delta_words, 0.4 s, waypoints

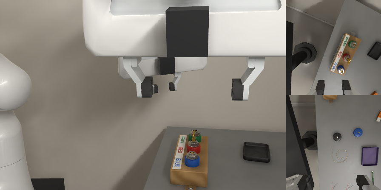R 46 71 290, 3 99 14, 98 0 -21, 80. L 44 165 675, 5 99 10, 99 -6 16, 30. Camera 365, -1 26 96, 100 3 0

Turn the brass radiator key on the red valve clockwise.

R right 0 tipaway 0 L right 68 down 75 near 12 tipaway 10 cw 21 tipleft 3
